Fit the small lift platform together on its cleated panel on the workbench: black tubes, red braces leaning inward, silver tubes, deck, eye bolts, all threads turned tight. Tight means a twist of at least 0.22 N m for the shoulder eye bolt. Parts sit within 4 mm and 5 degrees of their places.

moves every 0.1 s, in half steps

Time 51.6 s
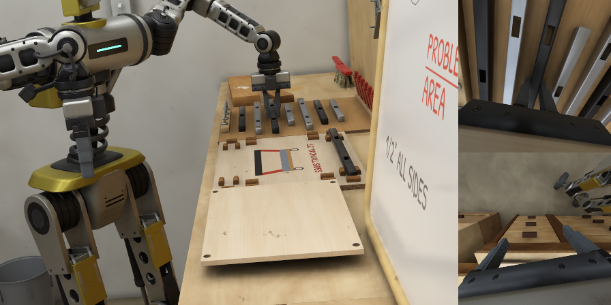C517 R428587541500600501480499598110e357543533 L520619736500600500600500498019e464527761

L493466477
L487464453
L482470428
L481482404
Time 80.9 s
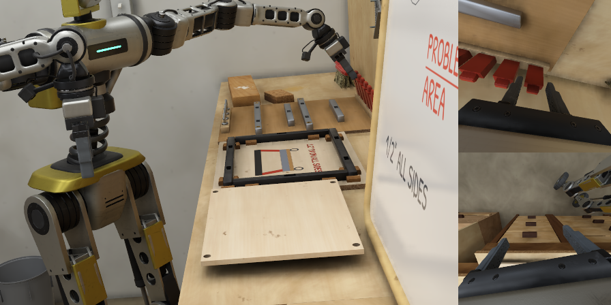C517 R428587541500600501480499598110e357544533 L587603772553585499502500600048e490544753

L520528498
L518530500
L514526500
L510516499
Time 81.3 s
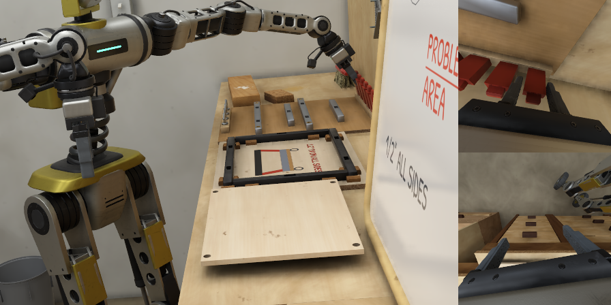C517 R428587541500600501480499598110e357544533 L591609772553585499502500600048e495547749

L506508499
hold
hold
L500500500500500500460
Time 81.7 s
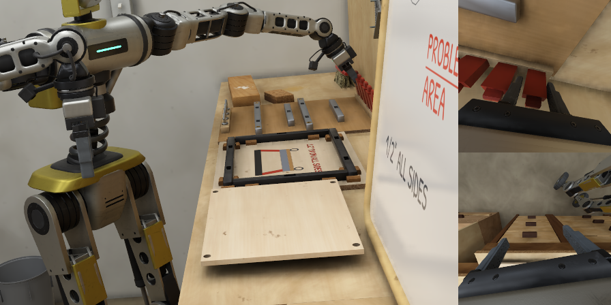C517 R428587541500600501480499598110e357544533 L592610772553585499502500600048e497548748

L500498500500500500460
L500500500500500500463
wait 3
L500494500
L500486500
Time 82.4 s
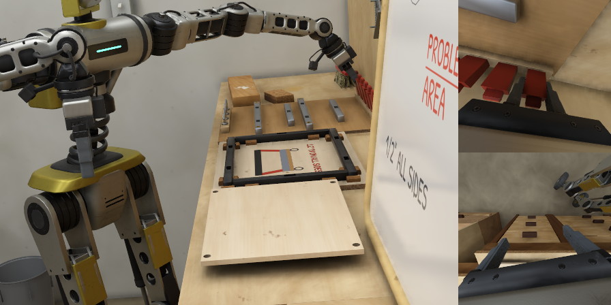C517 R428587541500600501480499598110e357544533 L592610772553585499502500600038e497548748

L500470500500500498500
L498460500
L492450501
L488444499
